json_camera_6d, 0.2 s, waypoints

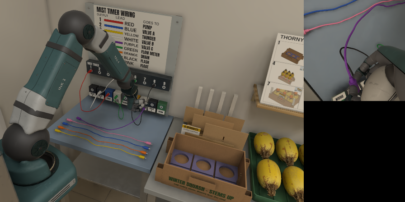R -34 38 1140, 74 30 60, -67 45 59, 2, tips 16 34 106, 18 58 108, 7 45 62. Camera 779, 9 -85 -52
{"arm": {"position": [-0.034, 0.038, 1.140], "rotation": [0.093, 0.841, -0.532, -0.666, 0.450, 0.595], "gripper": 0.002, "thumb": [0.016, 0.034, 0.106], "index": [0.018, 0.058, 0.108], "middle": [0.007, 0.045, 0.062]}}

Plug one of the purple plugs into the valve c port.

{"arm": {"position": [-0.009, 0.047, 1.258], "rotation": [0.146, 0.829, -0.540, -0.668, 0.485, 0.564], "gripper": 0.001, "thumb": [0.019, 0.053, 0.096], "index": [0.022, 0.040, 0.097], "middle": [0.007, 0.044, 0.063]}}
